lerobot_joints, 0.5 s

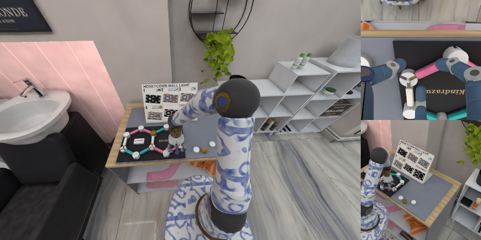R joints 6 25 33 125 -23 35 -17, 401 143 80, 1 1 -100, 49 87 1, 51, tips 0 -34 146, 29 17 147, -29 17 146. Torso joints 504. Base. Head -4 47. Camera 19 145 748, 68 -5 -73, -7 -100 0
{"j1.pos": 5.8, "j2.pos": 25.3, "j3.pos": 32.7, "j4.pos": 125.0, "j5.pos": -23.4, "j6.pos": 35.0, "j7.pos": -16.7, "grip.pos": 36, "thumb_x.pos": 0.0, "thumb_y.pos": -33.9, "thumb_z.pos": 146.3, "index_x.pos": 29.2, "index_y.pos": 17.1, "index_z.pos": 146.8, "middle_x.pos": -28.9, "middle_y.pos": 16.7, "middle_z.pos": 146.2, "t1.pos": 504.0, "forward.pos": 0.0, "left.pos": 0.0, "turn_left.pos": 0.0, "pan.pos": -4.1, "tilt.pos": 47.2}

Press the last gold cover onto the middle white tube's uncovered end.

{"j1.pos": 25.2, "j2.pos": 22.1, "j3.pos": 31.8, "j4.pos": 129.9, "j5.pos": -21.5, "j6.pos": 32.6, "j7.pos": -37.4, "grip.pos": 36, "thumb_x.pos": 0.0, "thumb_y.pos": -34.0, "thumb_z.pos": 146.2, "index_x.pos": 29.5, "index_y.pos": 17.3, "index_z.pos": 146.9, "middle_x.pos": -29.0, "middle_y.pos": 16.8, "middle_z.pos": 146.2, "t1.pos": 503.9, "forward.pos": 0.1, "left.pos": 0.0, "turn_left.pos": 0.0, "pan.pos": -4.2, "tilt.pos": 47.1}
